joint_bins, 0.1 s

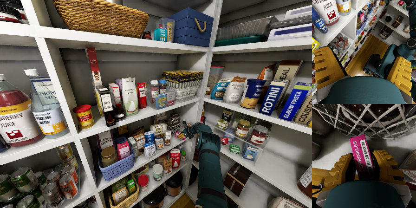R joints 49 55 -7 47 45 53 86, 596 -680 35, 67 17 -72, 25 -97 0, 31. L joints -10 -12 -18 85 25 90 110, 393 276 534, 31 -70 -64, -90 -44 5, 87. Torso joints 174. Camera 86 -52 659, 76 -52 -38, -57 -82 0

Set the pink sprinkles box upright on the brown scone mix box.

128 128 128 128 128 128 128 74 128 128 128 128 128 128 128 254 128
